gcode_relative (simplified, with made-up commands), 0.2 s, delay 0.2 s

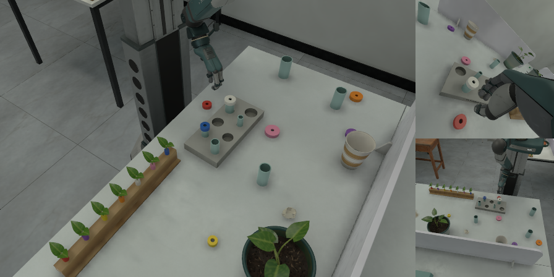R 272 -49 130, 0 1 -100, 95 -30 0, 20, tips 15 29 124, 24 64 125, 6 64 125. Base. Camera 918 -742 938, -45 46 -76, 72 70 0

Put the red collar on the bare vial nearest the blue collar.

G91 G1 X0.0 Y0.0 Z0.0 A0.0 B0.0 C0.0 S20.1
